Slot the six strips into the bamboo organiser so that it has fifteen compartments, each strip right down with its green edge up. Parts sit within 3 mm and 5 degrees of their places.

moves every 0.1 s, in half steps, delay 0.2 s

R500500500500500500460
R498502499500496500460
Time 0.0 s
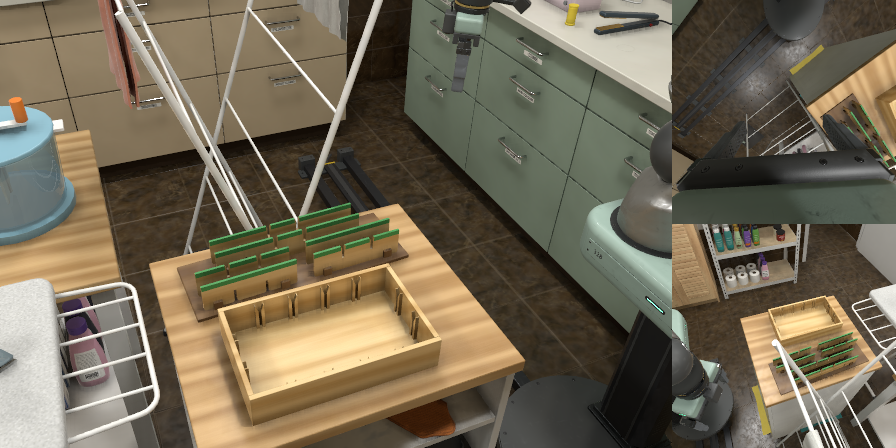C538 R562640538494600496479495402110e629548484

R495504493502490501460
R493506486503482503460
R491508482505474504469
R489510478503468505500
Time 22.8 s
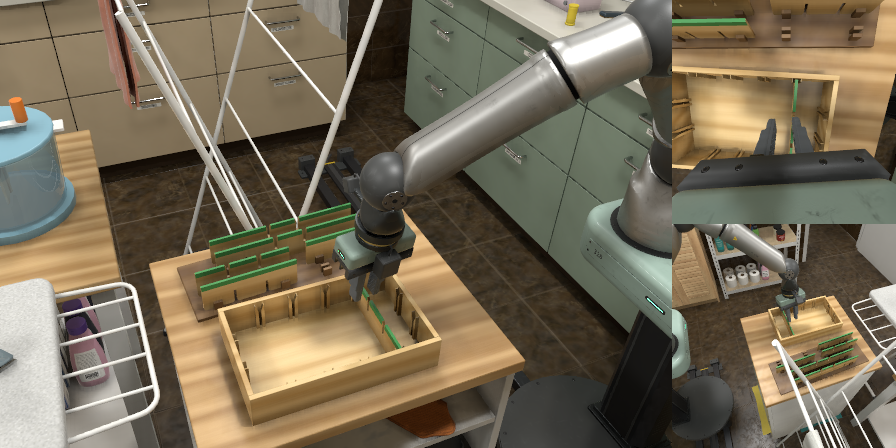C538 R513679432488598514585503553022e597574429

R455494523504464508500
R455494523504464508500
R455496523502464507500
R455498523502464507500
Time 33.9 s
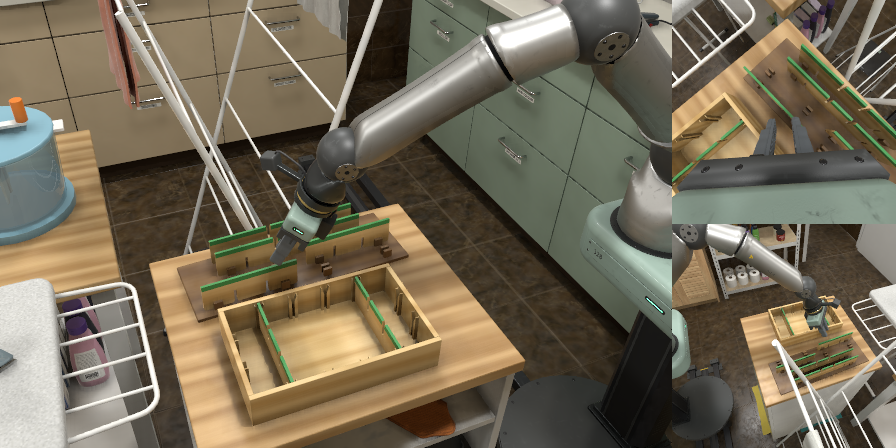C538 R480676452455589510521500598022e583576447

R502500548498464499500
R503502549500464500500
R505504548500462500500
R503506547498464499500
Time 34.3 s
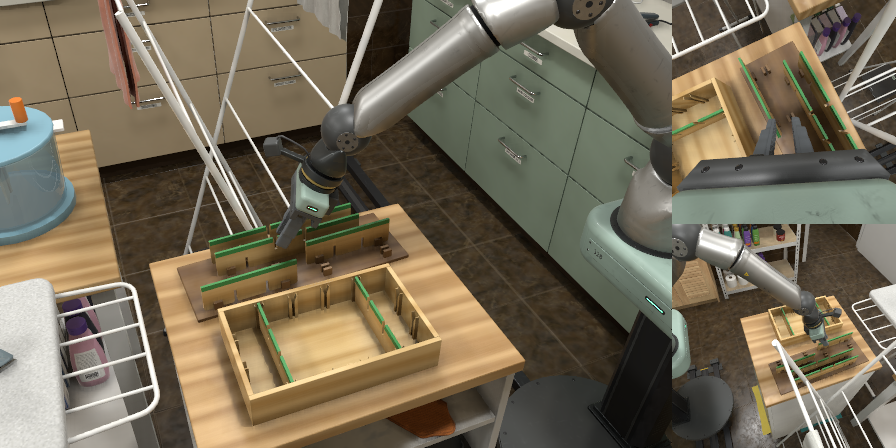C538 R480677462454589497494500600022e581573466

R501508542498468499500
R503510534500472500500
R504514524500480500500
R503516515500490500500
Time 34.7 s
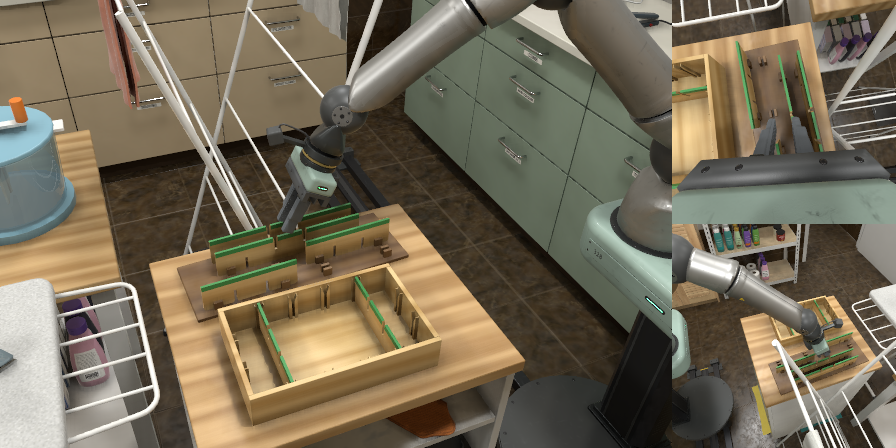C538 R481678472457589485468500595022e580574485

R501512506500496500500
hold
hold
R500526500
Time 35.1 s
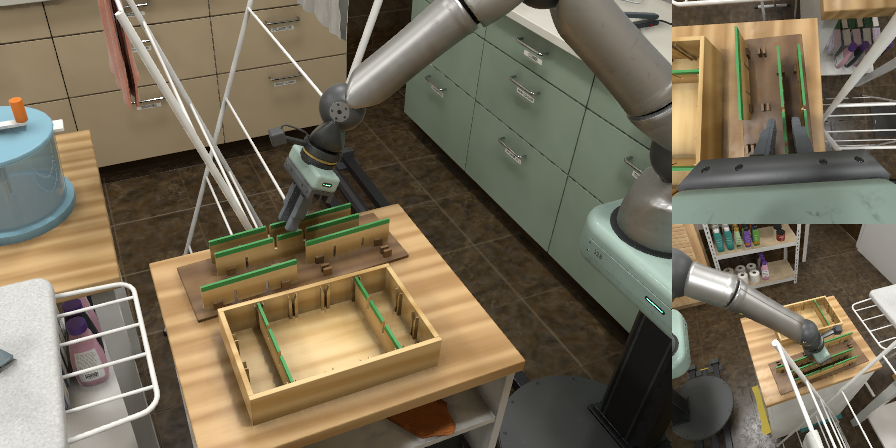C538 R481681476459589481458500591022e579576492

R501550498
R500552500
R500536500
R502518501
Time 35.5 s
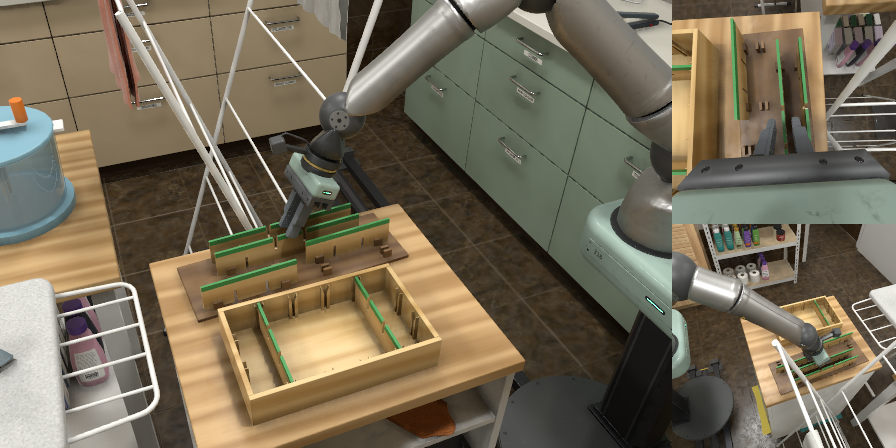C538 R481686476459589481459500591022e577579492

hold
hold
R500500500
R500500500500500500478
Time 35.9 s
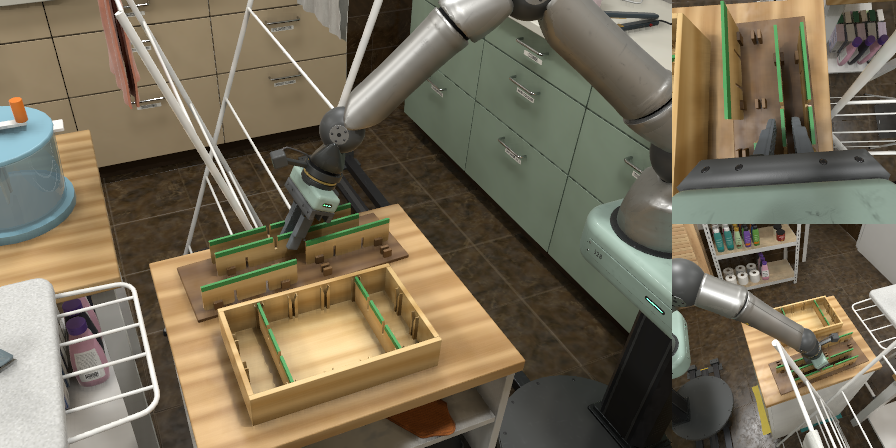C538 R482691476459589481459500591022e575581493

R500500500
hold
hold
R500496500
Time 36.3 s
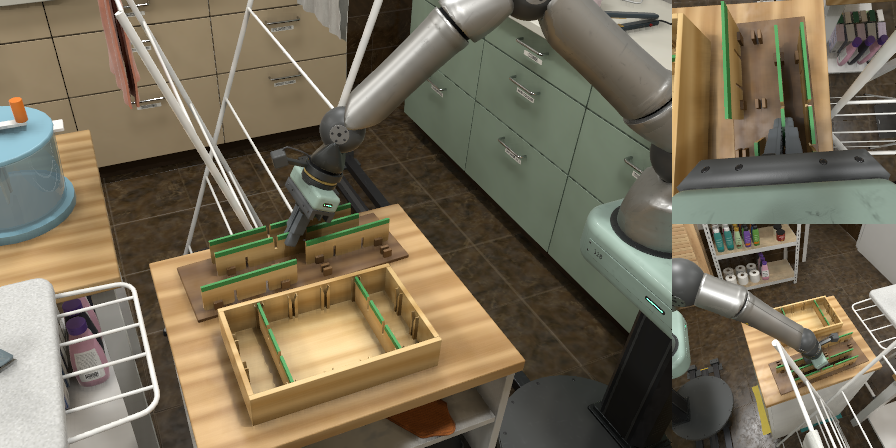C538 R482691476459589481459500591003e575581493

R500480500
R500458500
R501432496
R504420485
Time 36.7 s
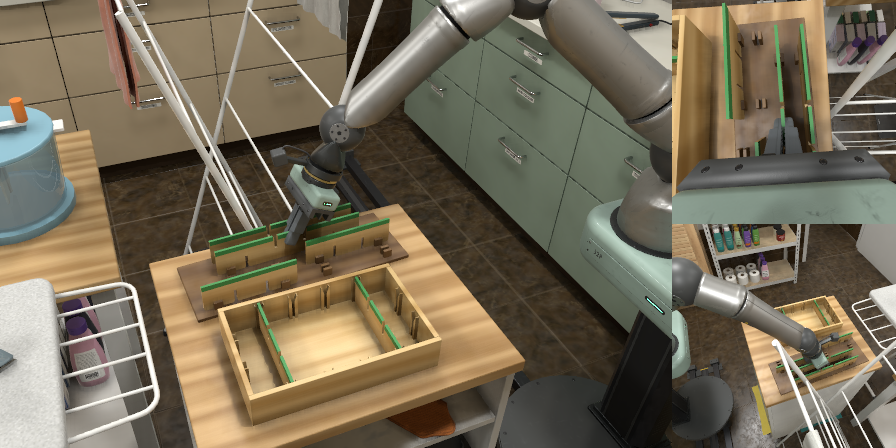C538 R482689476459589481459500591003e576580493

R514432455
R522456425
R527476411500502500500
R529488408
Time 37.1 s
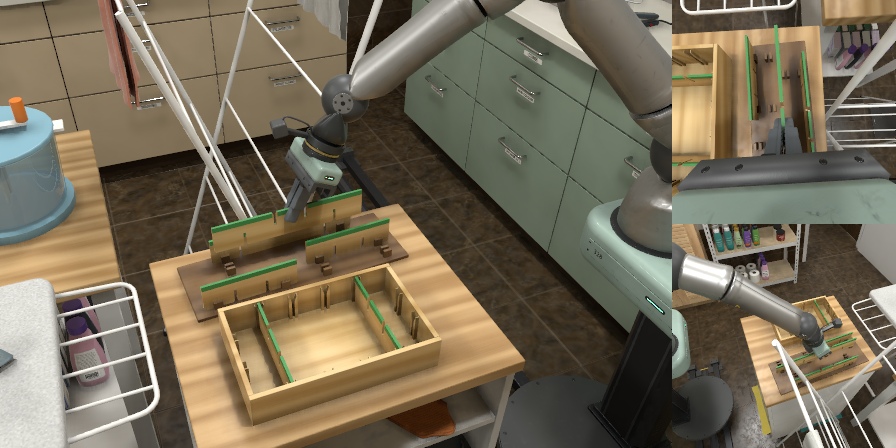C538 R484673469458589481459500591003e584570485

R531496406500502500500
R530498403500504500500
R530502403
R529504405
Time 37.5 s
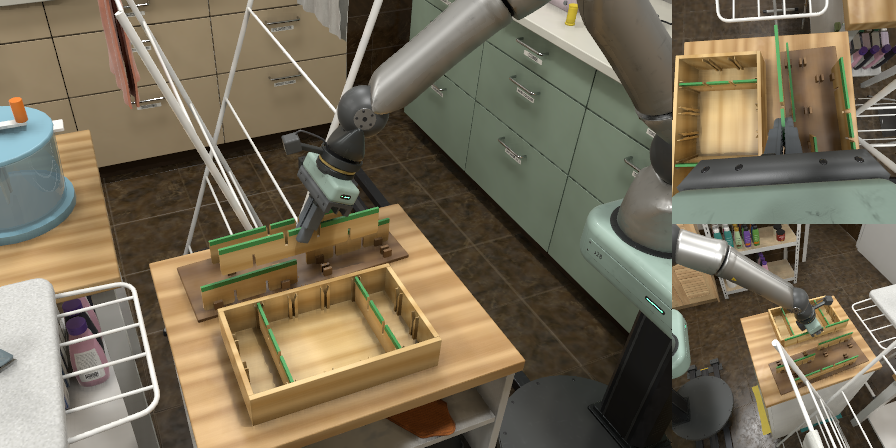C538 R490671449458589482460500592003e588566472

R528504406500502500500
R529506408
R527512416500502500500
R523516431
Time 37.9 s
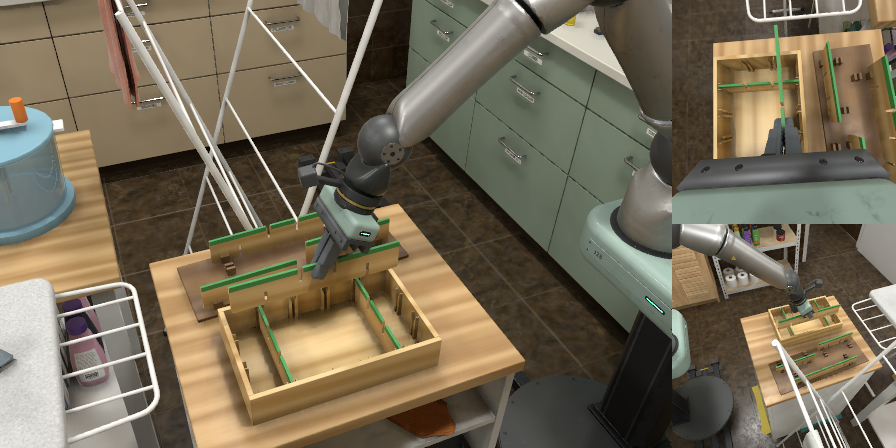C538 R496671430458589483462500592003e591566462

R514518455
R506516477
R502510491
hold
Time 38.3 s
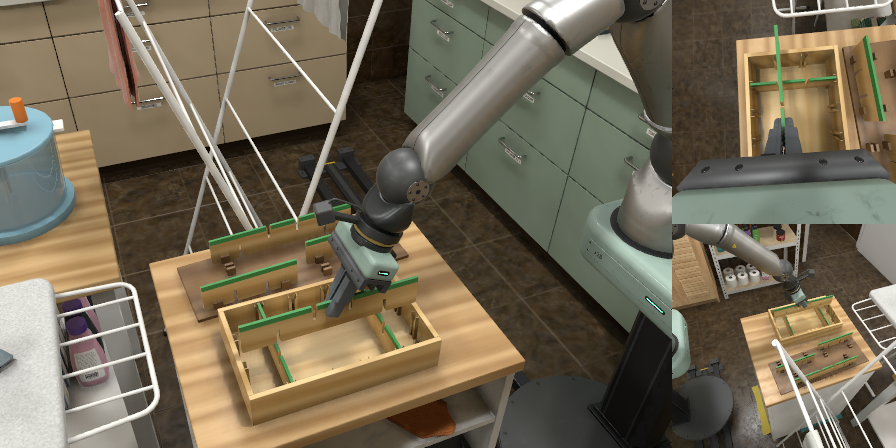C538 R501675415458589483463500593003e592567451

hold
hold
R500506500
R501510498
R501514498
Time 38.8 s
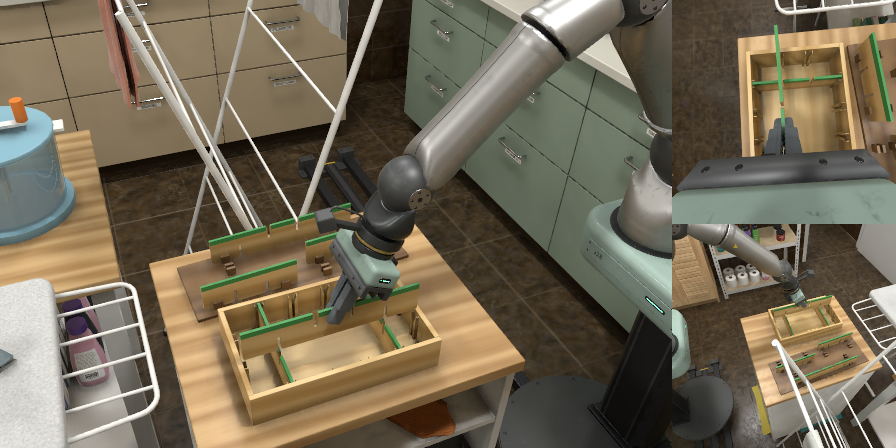C538 R501676414458589483463500593003e592568451

R500518500500502500500
R500524500
R500526500
R500530500
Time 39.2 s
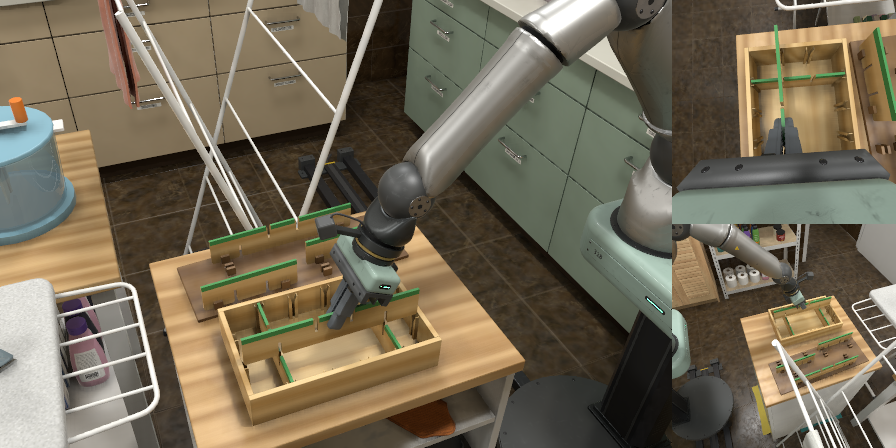C538 R501680414458589483463500593003e590569449

R500534500
R500534500
R500532500
R500526500
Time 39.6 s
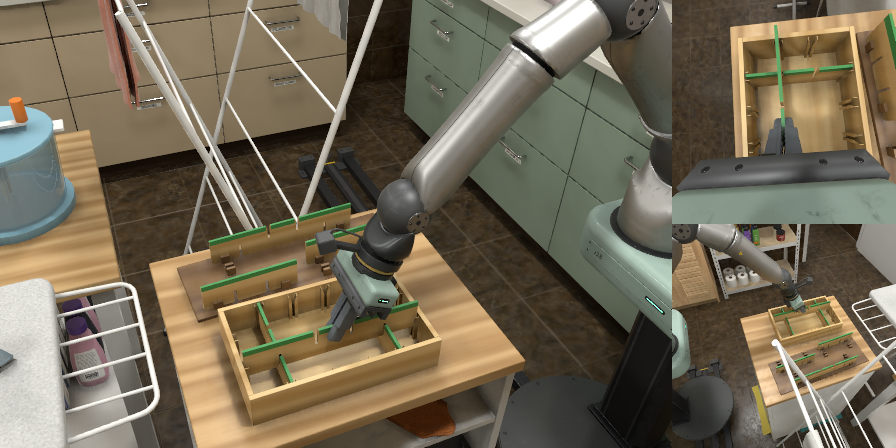C538 R501687414458589483463500593003e587572448

R500520500
R500510500
hold
hold
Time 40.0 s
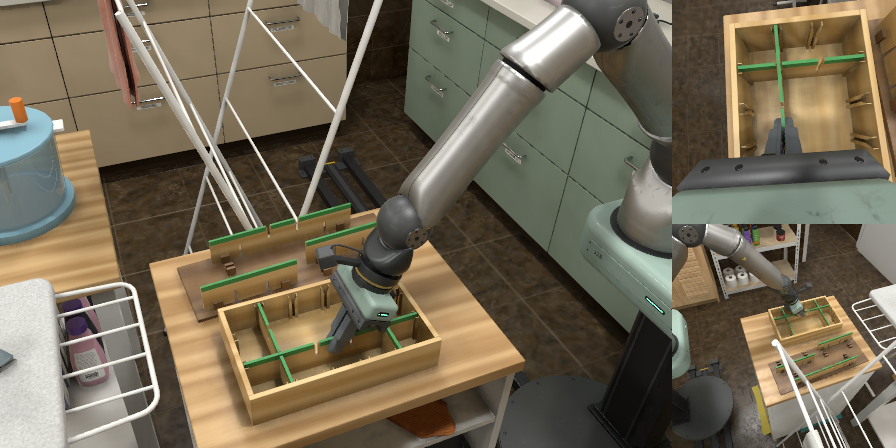C538 R501692414457589483463500593003e585574447

R500504500500500500519
hold
hold
hold
